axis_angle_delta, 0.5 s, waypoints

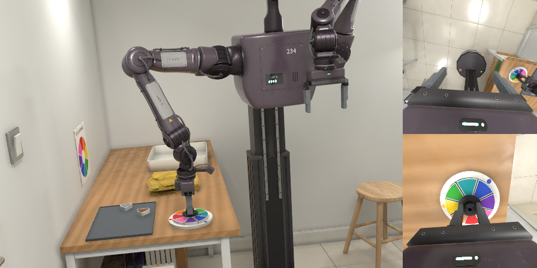R 182 -391 45, 0 0 -100, 99 -13 0, 29. L 371 55 403, 0 0 -100, 0 -100 0, 110. Base. Camera 1740 -552 678, -96 14 -22, 16 98 -8

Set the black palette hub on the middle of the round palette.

right position: 0.0 0.0 -0.2; rotation: 0.00 0.00 -1.00 53.6; gripper: 2.3
left position: 0.0 0.0 0.0; rotation: -0.67 -0.74 0.05 0.1
